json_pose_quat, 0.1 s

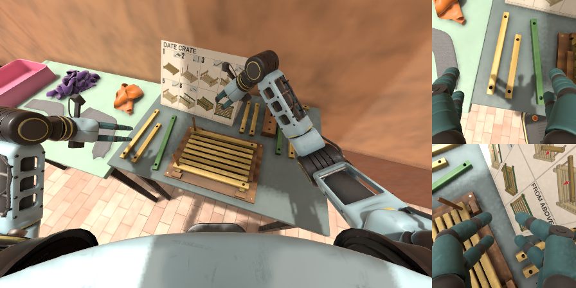R 590 -35 979, 36 39 -85, 73 -69 0, 29, tips 19 -23 131, 19 22 131, -19 23 131, -19 -22 131. L 432 361 985, 57 -9 -82, -15 -99 0, 112, tips 19 66 131, 19 -66 131, -19 -66 131, -19 66 131. Base. Head 0 57. Camera 123 1 1391, 54 0 -84, 0 -100 0
{"right": {"position": [0.590, -0.035, 0.979], "rotation": [0.111, -0.883, -0.379, -0.253], "gripper": 0.029, "thumb": [0.019, -0.023, 0.131], "index": [0.019, 0.022, 0.131], "middle": [-0.019, 0.023, 0.131], "ring": [-0.019, -0.022, 0.131]}, "left": {"position": [0.432, 0.361, 0.985], "rotation": [0.022, 0.951, -0.072, 0.299], "gripper": 0.112, "thumb": [0.019, 0.066, 0.131], "index": [0.019, -0.066, 0.131], "middle": [-0.019, -0.066, 0.131], "ring": [-0.019, 0.066, 0.131]}, "base": [0.000, 0.000, 0.000], "head": [-0.001, 1.001]}

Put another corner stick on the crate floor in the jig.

{"right": {"position": [0.608, -0.104, 0.978], "rotation": [0.114, -0.878, -0.390, -0.251], "ring": [-0.019, -0.023, 0.131]}}
